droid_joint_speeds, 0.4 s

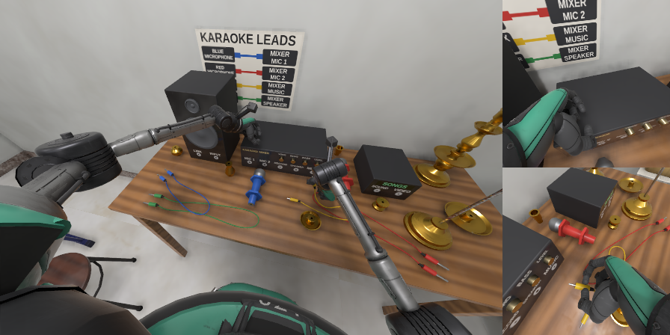R joints 22 13 -31 100 -3 -95 124, 516 -111 78, 39 42 -82, 15 -91 -40, 1, tips 18 34 107, 23 55 109, 6 45 62, -10 43 56, -22 42 51. L joints 68 41 -76 78 66 -36 54, 639 123 155, 5 -52 -85, -100 -8 -1, 14, tips 17 -27 106, 18 -68 108, 6 -43 74, -10 -40 66, -22 -39 59. Torso joints 318. Base. Head 14 45. Camera 103 20 593, 65 17 -74, 24 -97 -1

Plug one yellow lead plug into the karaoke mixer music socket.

[0.08, 0.02, -0.11, -0.29, 0.10, 0.13, 0.46, 1.00, 0.003, 0.000, 0.000, 0.001, -0.001, 0.000, 0.000, 0.000, 0.000, 0.000, 0.000, 0.000, 0.000, 0.000, 0.000, 0.00, 0.00, 0.00, 0.00, 0.00, 0.00, 0.00, 0.85, 0.000, 0.000, 0.000, 0.000, 0.000, 0.000, 0.000, 0.000, 0.000, 0.000, 0.000, 0.000, 0.000, 0.000, 0.000, 0.000, 0.000, 0.000, 0.000, 0.00, 0.00]
